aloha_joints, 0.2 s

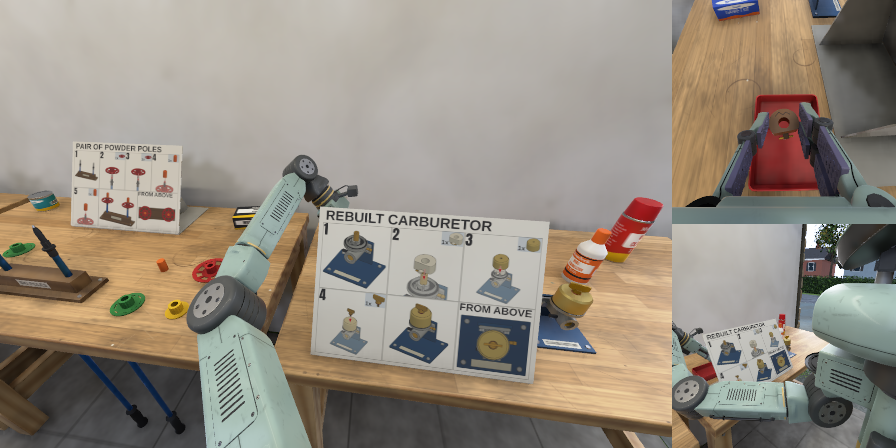R joints -39 84 62 61 66 99 69, 839 -29 96, -9 -68 -72, -99 12 0, 37. Torso joints 612. Base. Head 4 32. Camera 246 6 513, 85 6 -53, 7 -100 0
[-0.687, 1.464, 1.087, 1.065, 1.157, 1.723, 1.202, 0.31, 0.612, 0.000, 0.000, 0.000, 0.070, 0.560]

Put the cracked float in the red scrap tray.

[-0.700, 1.437, 1.103, 1.083, 1.178, 1.708, 1.226, 0.00, 0.612, 0.000, 0.000, 0.000, 0.069, 0.560]
